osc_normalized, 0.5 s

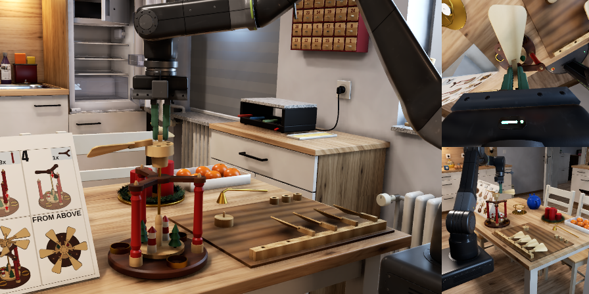R 537 401 267, -1 0 -100, -51 -86 1, 9. Base. Camera -440 918 449, 81 -56 -18, -56 -83 3

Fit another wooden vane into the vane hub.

[0.003, 0.000, -0.009, 0.007, 0.002, 0.000, 0.60, 0.000, 0.000, 0.000]
